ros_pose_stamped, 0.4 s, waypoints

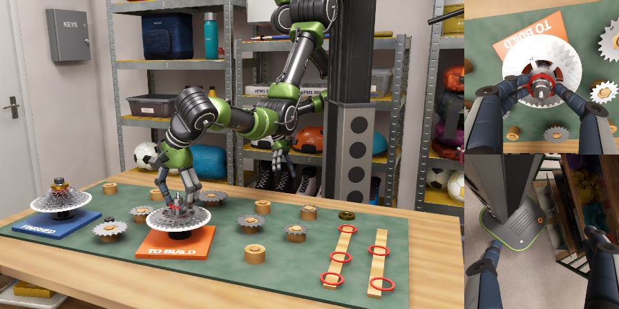R 92 -142 844, -4 56 -82, 63 66 42, 126, tips 0 -75 146, 12 74 147, -12 74 147. L 498 611 1006, -1 1 -100, 79 -61 -1, 37, tips 0 28 145, 12 -26 146, -12 -27 146. Base. Camera 427 1541 1352, -6 -97 -24, -100 7 -2
right_pose: {position: {x: 0.0917, y: -0.1422, z: 0.8439}, orientation: {x: -0.314, y: -0.902, z: -0.272, w: 0.118}}
right_gripper: {position: 0.1261}
right_thumb: {thumb_x: 0.0000, thumb_y: -0.0749, thumb_z: 0.1456}
right_index: {index_x: 0.0115, index_y: 0.0737, index_z: 0.1467}
right_middle: {middle_x: -0.0115, middle_y: 0.0737, middle_z: 0.1467}
left_pose: {position: {x: 0.4984, y: 0.6110, z: 1.0058}, orientation: {x: -0.897, y: -0.442, z: 0.004, w: 0.006}}
left_gripper: {position: 0.0368}
left_thumb: {thumb_x: 0.0000, thumb_y: 0.0276, thumb_z: 0.1451}
left_index: {index_x: 0.0115, index_y: -0.0261, index_z: 0.1463}
left_middle: {middle_x: -0.0115, middle_y: -0.0266, middle_z: 0.1463}
base: {forward: 0.0000, left: 0.0000, turn_left: 0.000}

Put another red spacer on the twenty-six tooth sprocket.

right_pose: {position: {x: 0.0914, y: -0.1422, z: 0.8439}, orientation: {x: -0.309, y: -0.904, z: -0.273, w: 0.113}}
right_index: {index_x: 0.0115, index_y: 0.0736, index_z: 0.1468}
right_middle: {middle_x: -0.0115, middle_y: 0.0736, middle_z: 0.1468}
left_pose: {position: {x: 0.4984, y: 0.6110, z: 0.9958}, orientation: {x: -0.898, y: -0.440, z: 0.002, w: 0.010}}
left_gripper: {position: 0.0222}
left_thumb: {thumb_x: 0.0000, thumb_y: 0.0266, thumb_z: 0.1451}
left_index: {index_x: 0.0115, index_y: -0.0251, index_z: 0.1463}
left_middle: {middle_x: -0.0115, middle_y: -0.0256, middle_z: 0.1462}
base: {forward: 0.0002, left: -0.0002, turn_left: 0.000}
